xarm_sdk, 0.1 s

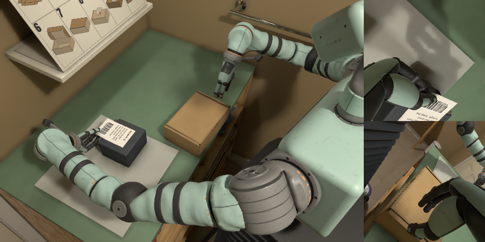R 414 -136 947, 0 0 -100, -19 98 0, 31, tips 13 18 105, 18 61 105, 4 61 105. L 606 278 903, 22 -96 -17, 4 -17 99, 0, tips 13 -32 105, 18 -43 105, 3 -43 105. Base. Camera 4 512 1695, 43 -46 -77, -70 -71 3
right.set_servo_cartesian([414.4, -135.8, 947.3, -180.0, 0.1, -169.0])
right.set_gripper_position(324)
right.move_thumb(12.6, 17.5, 104.5)
right.move_index(17.5, 61.2, 105.4)
right.move_middle(3.8, 60.5, 105.2)
left.set_servo_cartesian([605.6, 278.2, 902.9, 99.9, 0.1, 12.7])
left.set_gripper_position(0)
left.move_thumb(12.5, -31.6, 105.1)
left.move_index(18.1, -42.6, 105.5)
left.move_middle(3.5, -43.0, 105.1)
base.move(0.0, 0.0, 0.0)

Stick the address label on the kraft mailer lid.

right.set_servo_cartesian([414.4, -135.6, 947.3, -180.0, 0.1, -169.0])
right.set_gripper_position(328)
right.move_thumb(12.8, 17.2, 104.8)
right.move_index(17.5, 60.4, 105.5)
right.move_middle(3.8, 60.7, 105.3)
left.set_servo_cartesian([605.6, 278.3, 902.8, 99.9, 0.1, 12.7])
left.set_gripper_position(1)
left.move_thumb(13.6, -38.5, 102.6)
left.move_index(17.1, -37.1, 104.0)
left.move_middle(3.5, -42.5, 104.7)
